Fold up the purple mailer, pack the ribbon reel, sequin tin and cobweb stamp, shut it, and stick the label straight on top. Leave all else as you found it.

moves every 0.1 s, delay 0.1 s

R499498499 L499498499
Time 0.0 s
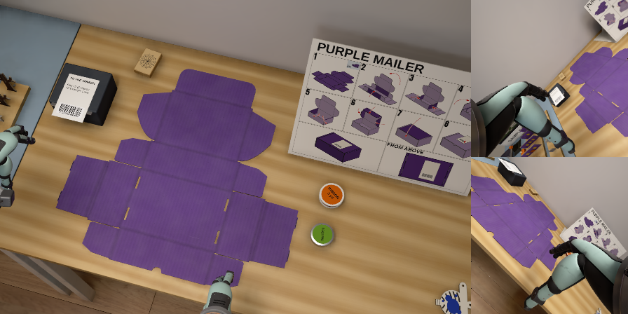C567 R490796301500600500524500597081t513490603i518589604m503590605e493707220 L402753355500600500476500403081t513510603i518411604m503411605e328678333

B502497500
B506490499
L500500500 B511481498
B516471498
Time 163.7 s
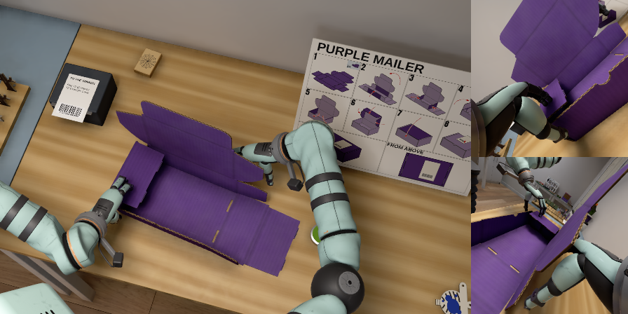C567 R505811373483597484408490538081t513490603i517589604m504590605e542766302 L437817359511594534469535412056t513495605i518427605m504426605e363751350

Re502483503
Re500483503
Re499484504
hold
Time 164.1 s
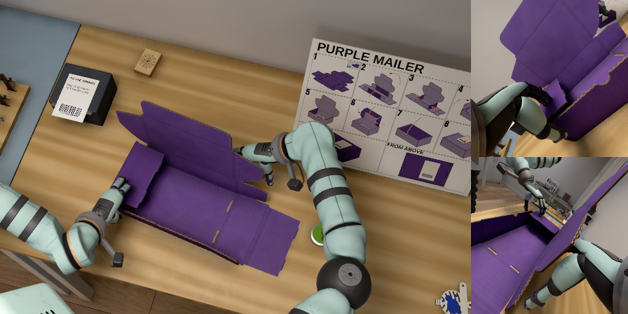C567 R505811373483597484408490538081t513490603i517589604m504590605e544761302 L437817359511594534469535412055t513495605i518427605m503427605e363751350

hold
Lm501505501
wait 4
Lm500505500
hold
hold
R515495502505505497500 L497503500497508501500
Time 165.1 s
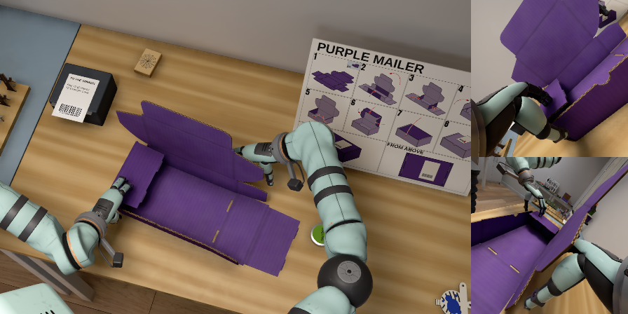C567 R505811373483597484408490538081t513490603i517589604m504590605e544758303 L437817359511593534469536412055t513495605i518427605m504427605e363751350

R531492503510508496500e518504482 L494502501496516502500
R539493494508506497500e520509478 L493502501496518502500
R543497485505503498500e520505476 L494502501496519501500m501504501e481478493
R542499480504501498500e519500476 L494502502496519501500m501503501
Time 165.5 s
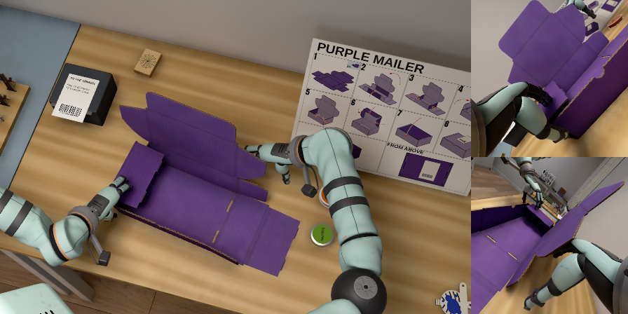C567 R517809373487599495411490544081t513490603i517589604m504590605e551759296 L435817360515594529453533418055t513495605i518427605m503428605e357745348

R537498476503500499500 L494502502496519502500
R518496470502499499500 L494502503497519502500
R497495464502500498500 L494502503498519501500
R483494460502500499500 L494503504498519500500m500502501
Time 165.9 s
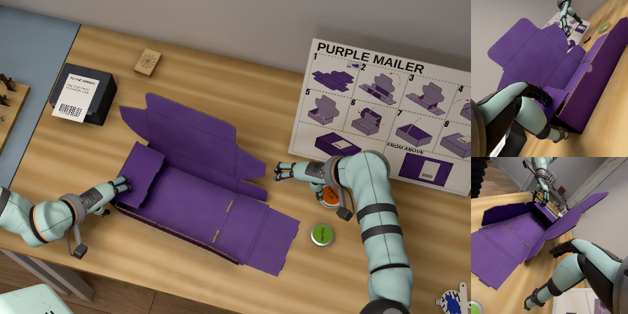C567 R531808361489599501411490544081t513490603i517589604m504590605e562757278 L433816361521596520428529437055t513495605i518427605m504428605e347736343

R475493461502499499500 L494503504498519500500m500501501
R468496473501500499500e507491484 L494503504499518500500
R462500487501500499500e501494499 L495503505499518499500
R457503501500500498500 L496503505499519498500m500501501
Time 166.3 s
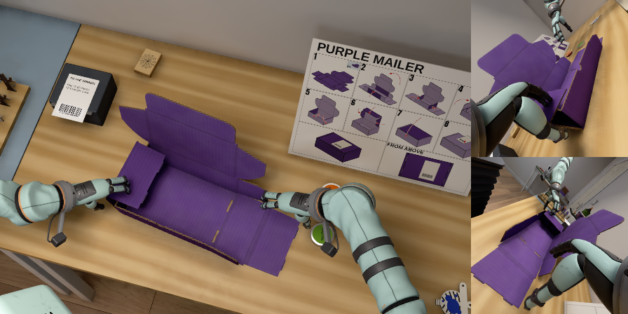C567 R520806347492600505411491544081t513490603i517589604m504590605e567753269 L431816362527595514414530460055t513495605i518427605m504428605e341737340

R453504511500500497500 L496504505499519498500m500500501
R451504515500500496500 L496504506499518497500
R452505515500500496500 L496505506499517496500m499500501
R455508514501500497500 L497505506500517495500m499500501
